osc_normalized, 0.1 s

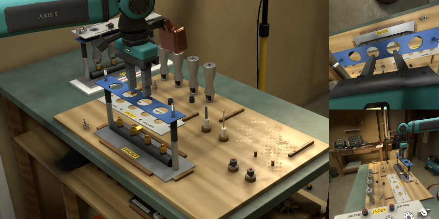R 646 -40 1041, 0 0 -100, -22 98 0, 49. Camera 218 -1101 1608, 37 79 -48, 89 -44 -5

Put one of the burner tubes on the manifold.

[0.143, 0.067, 0.018, 0.001, 0.000, -0.069, 0.05]
